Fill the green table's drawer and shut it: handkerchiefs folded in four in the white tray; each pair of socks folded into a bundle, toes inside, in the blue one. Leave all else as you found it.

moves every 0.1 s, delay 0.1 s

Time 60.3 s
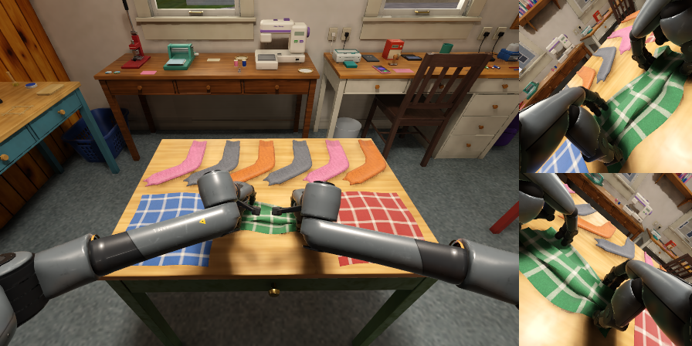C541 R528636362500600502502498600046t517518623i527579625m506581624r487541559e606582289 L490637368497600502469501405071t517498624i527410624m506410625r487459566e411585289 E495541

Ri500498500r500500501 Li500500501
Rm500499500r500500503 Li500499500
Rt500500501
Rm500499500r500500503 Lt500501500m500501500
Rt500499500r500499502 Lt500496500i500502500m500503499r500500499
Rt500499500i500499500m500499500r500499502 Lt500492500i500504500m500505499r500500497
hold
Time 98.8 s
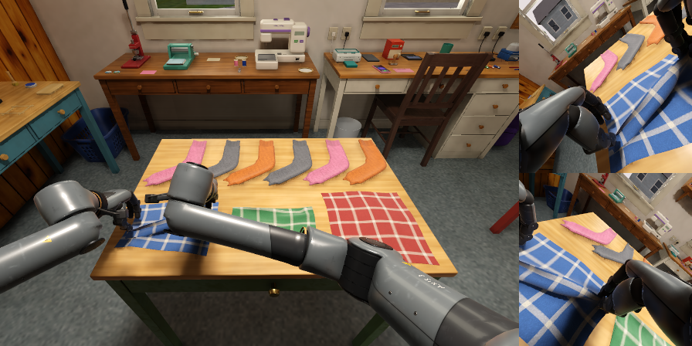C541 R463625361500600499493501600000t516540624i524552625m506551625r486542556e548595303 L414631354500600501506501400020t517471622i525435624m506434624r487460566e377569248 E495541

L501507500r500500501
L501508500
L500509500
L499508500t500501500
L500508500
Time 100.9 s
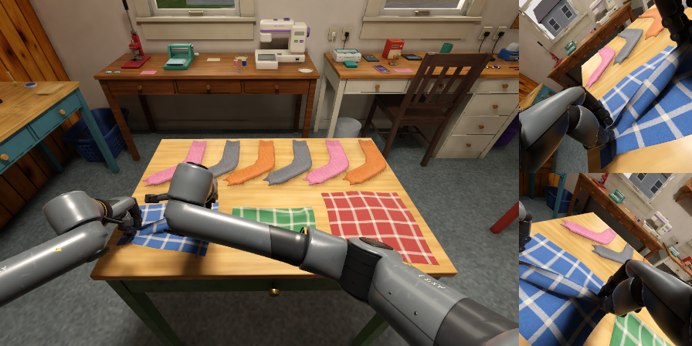C541 R463625361500600499493501600000t516540624i524552625m506551625r486542556e548595303 L414637354500600501506501400004t516466624i524445625m506446625r487460567e378572248 E495541

Lt500494500i499506499m500505500
Lt500493500m500505500
R500500500 Lt501494499m500503499
Lt501487496i499507497m500506497r500500498
Lt502480493i499511496m500509495r500500497
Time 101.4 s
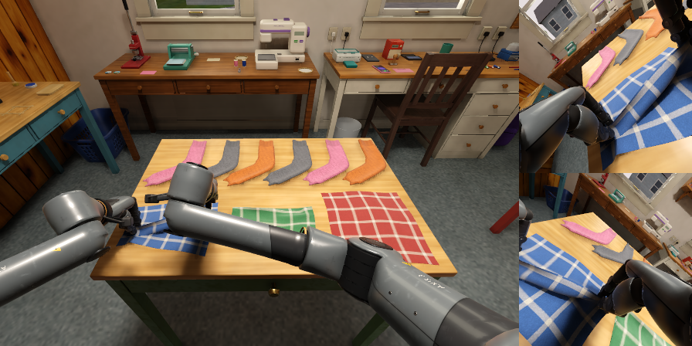C541 R463625361500600499493501600000t516540624i524552625m506551625r486542556e548595303 L414637354500600502506502400000t516465625i524449625m506450626r487460566e378572248 E495541

Lt502479493i499512496m500510495r500500497
Lr500500497
Lr500500497
Lr500500497
Lr500500497
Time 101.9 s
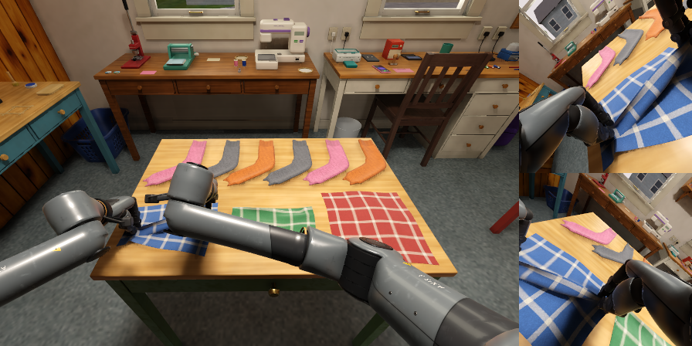C541 R463625361500600499493501600000t516540624i524552625m506551625r486542556e548595303 L414637354500600502506502400000t516465625i524449625m506450625r487460561e378572248 E495541

Lr500500497
hold
Lr500499498
hold
Lr500499499
Lr500499499
Lr500499499
Lr500499499
Lr500499499
hold
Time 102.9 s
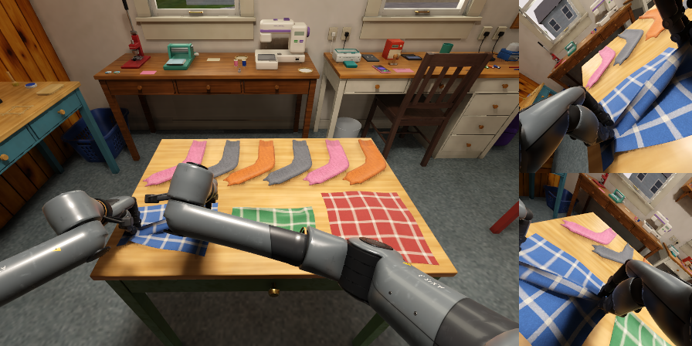C541 R463625361500600499493501600000t516540624i524552625m506551625r486542556e548595303 L414637354500600502506502400000t516465625i524449625m506450625r486457556e378572248 E495541

R500497501 L499500500499501500500
R500495501501500500500 L499497501499502500500
R500493501e503495504 L499493503499503500500
R500491501501500500500e504492506 L499489505500503500500
R500490501e503490507 L499486505500503500500
R500490501e502491507 L499486505500504500500
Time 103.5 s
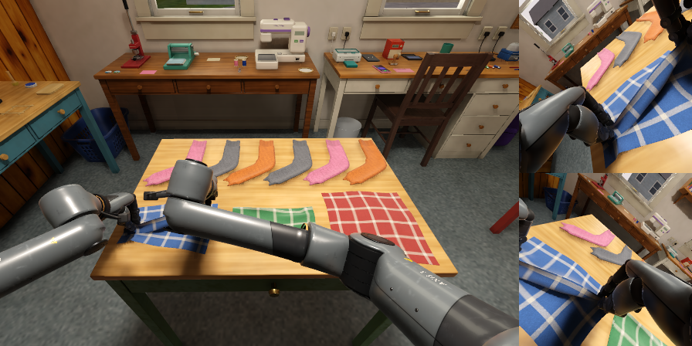C541 R463622361500600500493500600000t516540624i524552625m506551625r486542556e549593305 L414634355500600501503501400000t516465625i524450625m506451625r486457556e377570249 E495541

R500488503e501492506 L499485506500504500500
R500488504 L500484506499504500500
R500488504 L500482506
R500489504 L499482506
R500489505 L500482506
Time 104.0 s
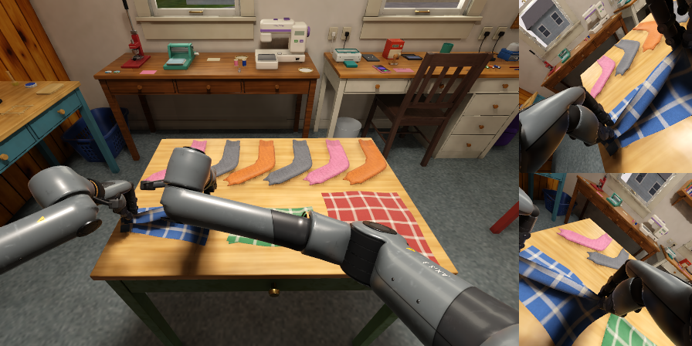C541 R463615363500600500493500600000t516540624i524552625m506551625r486542556e548588308 L414625359500600500496500400000t516465625i524450625m506451625r486457556e377565252 E495541

R500489505 L500482505
R500489506 L500482506
R500490507 L500483507
R500491507e500491505 L500484508
R500492508e502487507 L500486509
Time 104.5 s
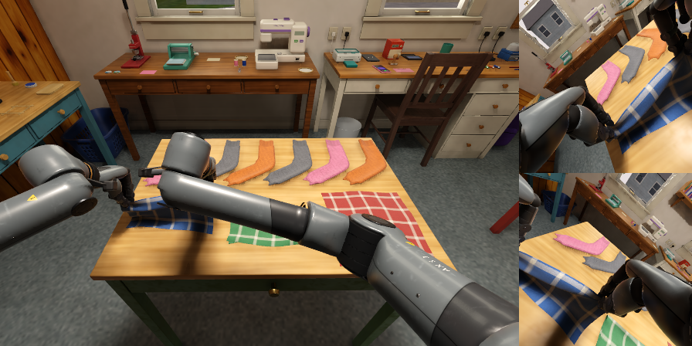C541 R462610366500600500493500600000t516540624i524552625m506551625r486542556e547585310 L413615362500600500496500400000t516465625i524450625m506451625r486457556e377562254 E495541

R500492509e501488506 L500487511
R500492509e501489505 L500489511
R500493509e500491504 L500490512
R500494509 L500491512
R500495509 L500492512
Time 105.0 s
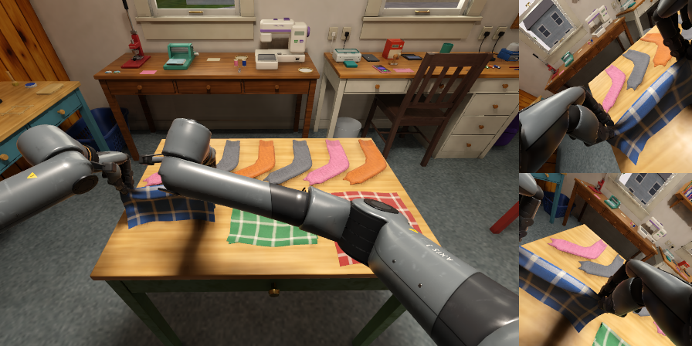C541 R463606371500600500494500600000t516540624i524552625m506551625r486542556e547579312 L414609368501600500496500400000t516465625i524450625m506451625r486457556e379563260 E495541

R500496509 L499493512
R500496507 L500494511
R500497506 L500495509
L500497505
R500499501
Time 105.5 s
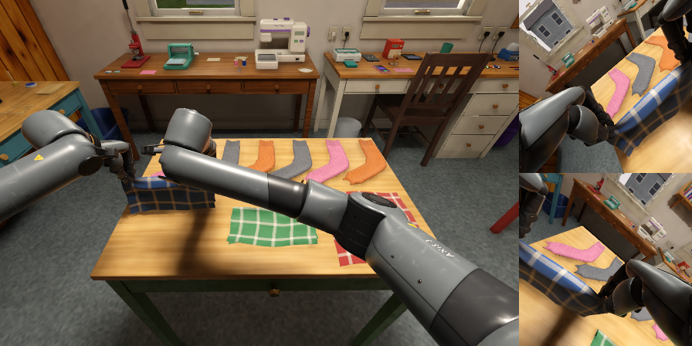C541 R462604375500600500494500600000t516540624i524552625m506551625r486542556e545577313 L413606374501600500496500400000t516465625i524450625m506451625r486457556e381563265 E495541

L500500500
hold
hold
hold
hold
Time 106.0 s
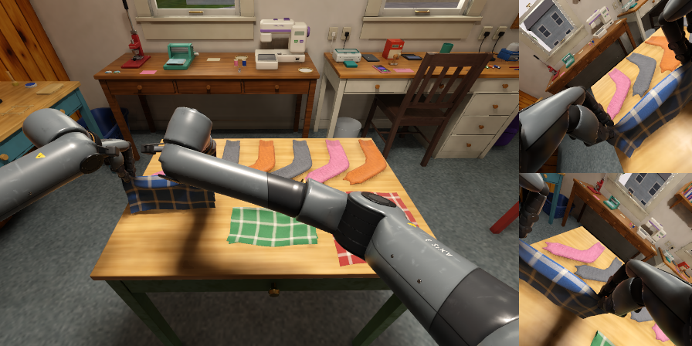C541 R462604375500600500493500600000t516540624i524552625m506551625r486542556e545577313 L413606374500600500496500400000t516465625i524450625m506451625r486457556e381563265 E495541

hold
hold
hold
hold
hold
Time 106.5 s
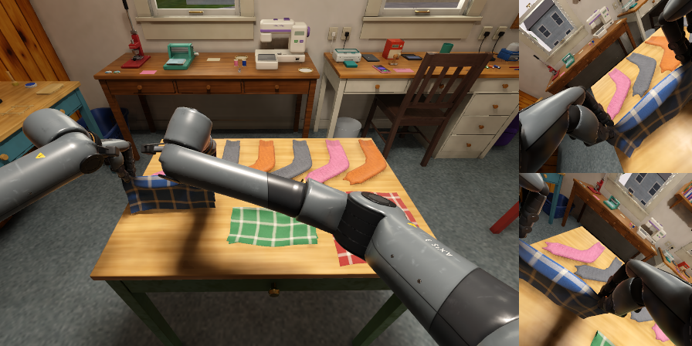C541 R462604375500600500494500600000t516540624i524552625m506551625r486542556e545577313 L413606374500600500496500400000t516465625i524450625m506451625r486457556e381563265 E495541

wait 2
R501500495 L500500494
R501499489 L501499489
R501498485 L501499485
R500499483 L501498483e493490486
R501499481 L500499481
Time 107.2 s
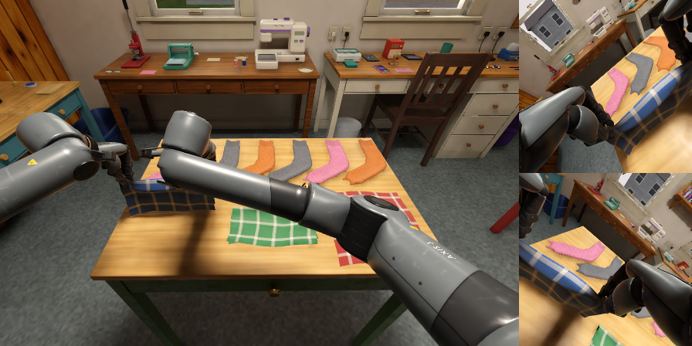C541 R463604370500600501494499600000t516540624i524552625m506551625r486542556e547579313 L413606369500600500496500400000t516465625i524450625m506451625r486457556e379562261 E495541

R501499480 L500499480
R501499478 L501500478
R500498477 L501499476
R501498476e505504498 L500498476
R501498476 L500499476
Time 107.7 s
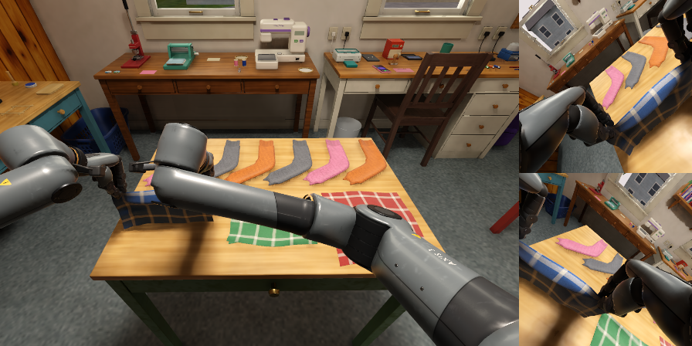C541 R463603359500600501494499600000t516540624i524552625m506551625r486542556e549583311 L414605358500600500496500400000t516465625i524450625m506451625r486457556e375556251 E495541

R501499476 L501499476
R500499476 L501499475
R500498476 L501499476
R500498476 L501500476
R501499477 L501500478
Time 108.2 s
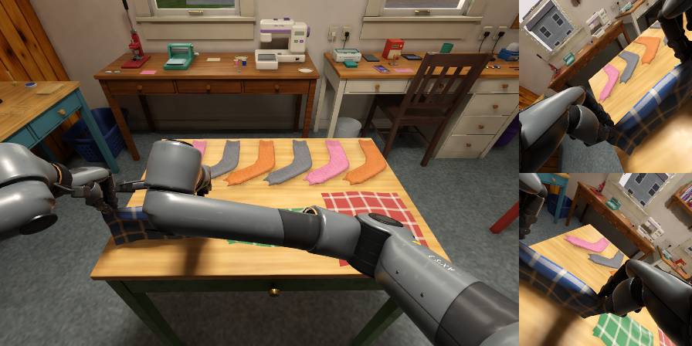C541 R464602346500600501493499600000t516540624i524552625m506551625r486542556e551586309 L414605345500600501497501400000t516465625i524450625m506451625r486457556e374544240 E495541

R501499479 L500499479
R500499481 L501499480
R500499483 L501499482
R501499485e500501500 L500500485
R501499487 L500500487
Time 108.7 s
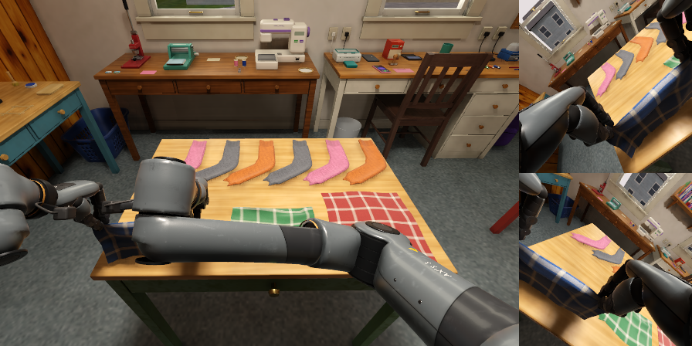C541 R464602335500600501494499600000t516540624i524552625m506551625r486542556e550589307 L414604335500600501496501400000t516464625i524450625m506451625r486457556e378525232 E495541

L500500492
R500500498
hold
hold
hold
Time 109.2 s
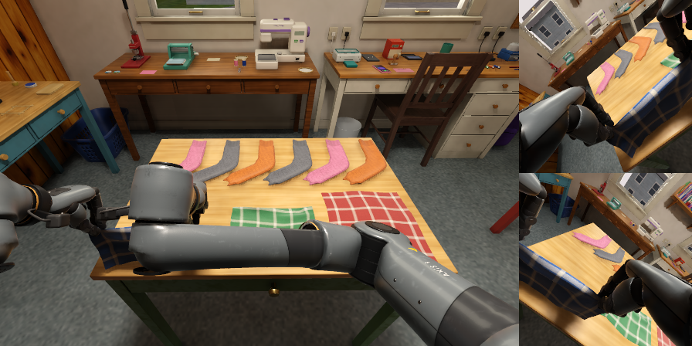C541 R464602333500600500494500600000t516540624i524552625m506551625r486542556e550589307 L414604332501600500496501400000t516464625i524450625m506451625r486457556e382518230 E495541

R500502502499500500500 L500502503499500501500
R500505505 L500504506498500501500
R500507508498500500500 L500506508498500500500
R500507509498500500500 L500507509498500500500
R500507510498500500500 L499507510498500500500
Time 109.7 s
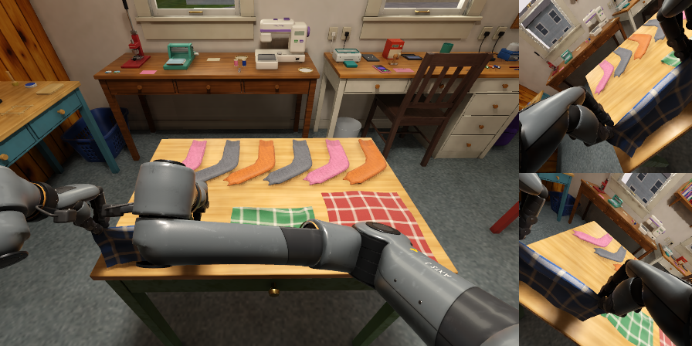C541 R464604335500600498493502600000t516540624i524552625m506551625r486542556e551589307 L414606335500600497496497400000t516464625i524450625m506451625r486457556e377528233 E495541

R501508510498500500500 L500507510498500500500
R501509511497500500500 L500508511498500500500
R500509512497500500500 L500509512497500500500
R500509512497500500500 L500509513497500501500
R500509512497500500500 L500509513497500501500
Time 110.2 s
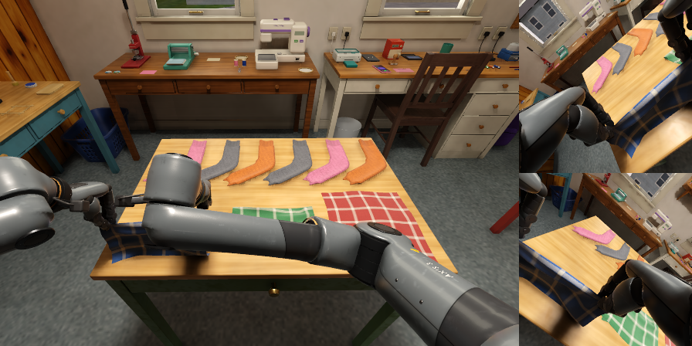C541 R464609341501600492493508599000t516540624i524552625m506551625r486542556e551589307 L414611341500600492496492400000t516464625i524450625m506451625r486457556e374546239 E495541

R501510513497500500500 L499510513497500500500
R500511514497500500500 L499510514497500500500
R500511514497500500500 L499510514497500501500
R500511514497500500500 L500510515497500501500
R501511514497500500500 L500510515497500500500
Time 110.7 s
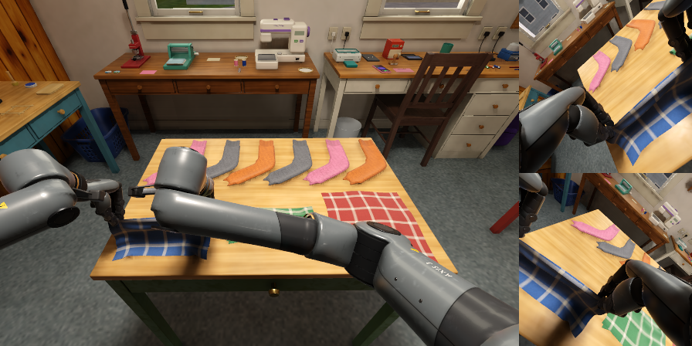C541 R464615349501599486493514599000t516540624i524552625m506551625r486542556e550589307 L414617348499599486496486401000t516464625i524450625m506451625r486457556e375558248 E495541

R501510515497500500500 L500510515497500500500
R500510515496500501500 L499510515496500500500
R500511514495500500500e497494503 L499511515496500501500
R500511514495500500500e498489506 L500511515495500501500
R500511515495500500500e499486508 L500510515495500500500
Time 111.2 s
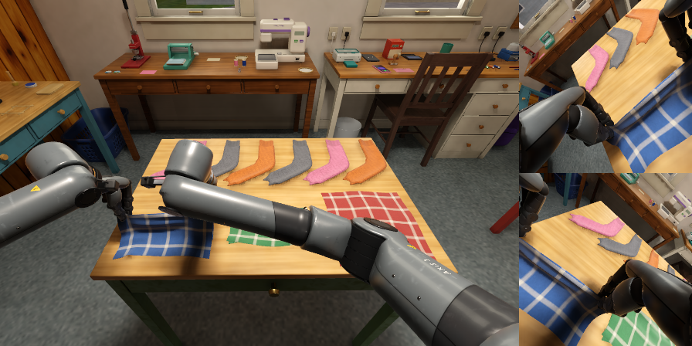C541 R464621356501598478493522597000t516540624i524552625m506551625r486542556e548586309 L414623356499597478496478403000t516464625i524450625m506451625r486457556e379565258 E495541

R501511515495500500500e497489506 L499510515495500500500
R501510515495500500500 L499510515495500501500
R500509514495500500500 L499509514495500501500
R500509513495500500500 L500508514496500500500
R501509513496500500500 L500509513496500500500
